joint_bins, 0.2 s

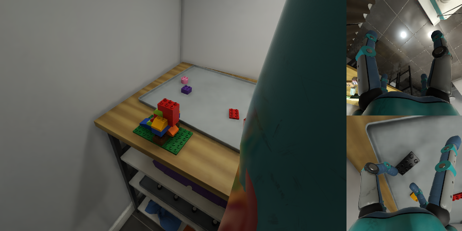R joints -51 61 22 75 83 -60 -78, 4 -737 51, 0 0 -100, 85 53 0, 38, tips 0 -25 111, 92 0 112, 0 26 111, -94 0 110. L joints -55 49 40 137 -113 93 -88, 99 518 185, 0 0 -100, 0 -100 0, 126, tips 0 73 123, 73 0 123, 0 -73 123, -73 0 123. Torso joints 591. Base. Head -58 40. Camera 120 -72 375, 41 -65 -64, -85 -53 0

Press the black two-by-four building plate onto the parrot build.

139 123 119 118 124 132 125 77 128 128 128 128 128 128 128 128 128 128 128 128 128 128 128 128 128 128 128 255 128 128 128 128 128 128 128 128 128 128 128 128 128 128 128 128 128 128
